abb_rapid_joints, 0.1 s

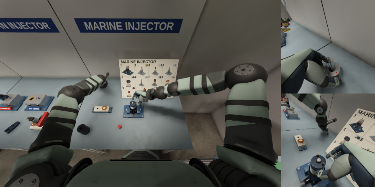R joints 110 25 44 111 1 7 -30, 450 38 134, -28 49 -82, 86 51 1, 26, tips 13 11 104, 12 63 105, 5 38 53, -8 36 47. L joints 84 20 52 45 44 24 33, 700 341 24, 53 -12 -84, -21 -98 1, 31, tips 13 -8 104, 13 -68 105, 5 -37 62, -8 -34 55. Torso joints 774. Base. Head 0 54. Camera 130 2 677, 58 0 -82, 0 -100 0
T_ROB_R: MoveAbsJ [110.1,25.2,44.1,111.4,1.2,7.0,-29.8], vmax, fine, tool0;
T_ROB_R: g_MoveTo 26.5;
T_ROB_R: Set_thumb [12.6,11.3,104.4];
T_ROB_R: Set_index [11.8,63.1,105.4];
T_ROB_R: Set_middle [5.4,37.7,52.6];
T_ROB_R: Set_ring [-8.2,36.4,46.6];
T_ROB_L: MoveAbsJ [83.8,20.3,52.3,44.9,43.8,24.0,33.1], vmax, fine, tool0;
T_ROB_L: g_MoveTo 31.1;
T_ROB_L: Set_thumb [12.8,-8.4,104.5];
T_ROB_L: Set_index [12.7,-67.6,105.3];
T_ROB_L: Set_middle [5.3,-36.5,62.3];
T_ROB_L: Set_ring [-8.3,-34.1,55.1];
Set_torso [774.3];
Set_base [0.0,0.0,0.0];
Set_head [0.1,54.5];

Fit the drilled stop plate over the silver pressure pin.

T_ROB_R: MoveAbsJ [113.0,31.7,42.0,112.2,1.4,1.5,-33.0], vmax, fine, tool0;
T_ROB_R: g_MoveTo 35.6;
T_ROB_R: Set_thumb [12.6,4.3,104.4];
T_ROB_R: Set_index [11.8,72.1,105.4];
T_ROB_R: Set_middle [5.4,36.7,56.6];
T_ROB_R: Set_ring [-8.2,35.4,50.6];
T_ROB_L: MoveAbsJ [83.9,20.4,52.3,45.1,43.9,24.1,33.2], vmax, fine, tool0;
T_ROB_L: g_MoveTo 25.3;
T_ROB_L: Set_thumb [12.8,-12.4,104.5];
T_ROB_L: Set_index [12.7,-62.6,105.3];
T_ROB_L: Set_middle [5.6,-36.6,61.9];
T_ROB_L: Set_ring [-8.3,-34.1,55.2];
Set_base [-0.1,0.2,0.0];
